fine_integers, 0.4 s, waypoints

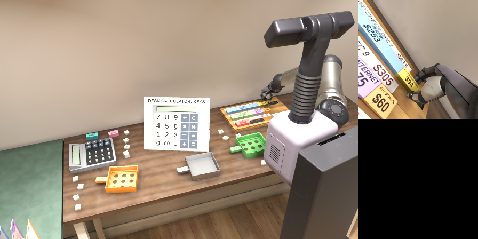R 595 -369 38, -2 -10 -100, 99 -15 -1, 26, tips 12 19 105, 20 57 105, 5 57 105, -8 36 47. Base. Camera -506 656 995, 73 -34 -59, -45 -89 -5
59496,-36892,3836,23373,20053,-1224,2567,1164,1879,10517,1966,5720,10515,539,5690,10547,-822,3596,4656,0,0,0

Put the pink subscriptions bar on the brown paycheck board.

57717,-32675,15495,24090,19310,-1028,3833,1213,1373,10469,1967,6380,10514,540,6435,10547,-817,3370,5393,8,7,-2
